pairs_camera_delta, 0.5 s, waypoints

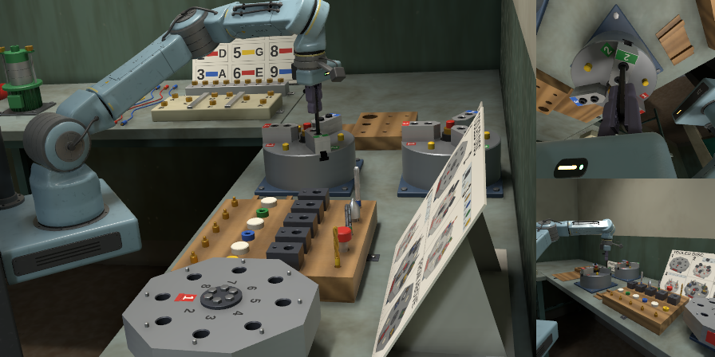R 98 -154 1647, 9 93 36, -69 31 -65, 7. Base. Camera 622, -9 -93 -35

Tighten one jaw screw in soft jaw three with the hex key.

position x=-1 y=-29 z=+0 rotation rx=-3.8 ry=-38.6 rz=-14.7 grip=-7 | base forward=+0 left=+0 turn_left=+0.0
